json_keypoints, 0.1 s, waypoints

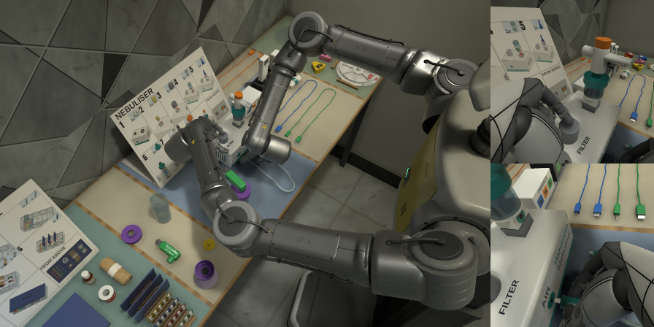R 590 -182 856, 66 17 -73, -24 -87 -42, 1, tips 18 38 122, 19 62 124, 7 49 68, -11 47 60. L 659 -159 947, -50 -37 -78, -56 83 -3, 38, tips 13 -13 134, 16 -88 135, 7 -47 80, -11 -44 72. Base. Camera 331 572 1915, 19 -56 -81, -94 -35 2
{"right": {"points": [510.1, -202.0, 943.4, 592.3, -172.8, 860.3, 587.2, -190.9, 851.5], "thumb": [17.7, 38.3, 121.6], "index": [19.1, 62.0, 123.5], "middle": [6.9, 48.6, 67.6], "ring": [-10.9, 46.9, 60.3]}, "left": {"points": [719.2, -114.7, 1040.6, 642.9, -135.5, 945.8, 675.4, -183.2, 947.8], "thumb": [12.5, -13.4, 133.8], "index": [16.5, -87.8, 135.1], "middle": [6.6, -46.9, 80.2], "ring": [-10.7, -43.7, 71.6]}, "base": [0.0, 0.0, 0.000]}

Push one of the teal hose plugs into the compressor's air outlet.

{"right": {"points": [521.6, -201.0, 947.6, 600.1, -173.4, 860.5, 594.2, -190.5, 852.0], "thumb": [21.7, 51.3, 116.6], "index": [21.9, 48.8, 117.0], "middle": [6.9, 47.3, 68.9], "ring": [-10.8, 46.2, 60.6]}, "left": {"points": [719.1, -115.9, 1029.7, 641.2, -134.2, 935.6, 674.3, -182.3, 935.7], "thumb": [12.8, -13.4, 133.8], "index": [11.2, -90.6, 134.8], "middle": [5.8, -46.9, 80.1], "ring": [-10.6, -43.7, 72.1]}, "base": [0.1, 0.0, 0.000]}
